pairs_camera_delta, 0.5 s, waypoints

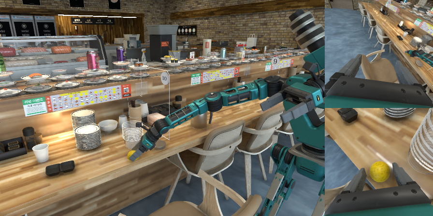R -145 233 1143, -68 69 24, 2 -32 95, 76. L 344 10 688, -87 49 4, -14 -32 94, 94. Camera 1325, -1 -95 -32

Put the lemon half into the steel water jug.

R: position x=+0 y=+0 z=+0 grip=-10 | L: position x=+0 y=+0 z=+0
